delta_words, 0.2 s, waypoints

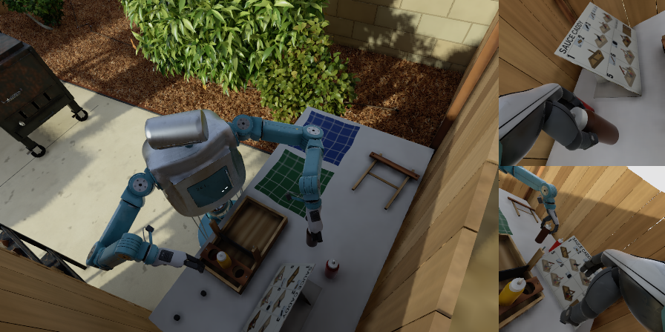R -357 1007 312, 25 97 -6, 94 -26 -22, 81, tips 15 -1 124, 21 95 125, 4 94 125. L 87 1162 474, 0 100 0, -18 0 98, 42, tips 15 -16 124, 21 -73 125, 3 -72 125. Base. Camera 1330, -12 81 58, 99 15 0

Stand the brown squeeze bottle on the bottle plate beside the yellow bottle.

R right 0 open 1t500500500i500500500m500500500 L left 8 up 39 close 14t502470493i499519495m501511497 B500500500
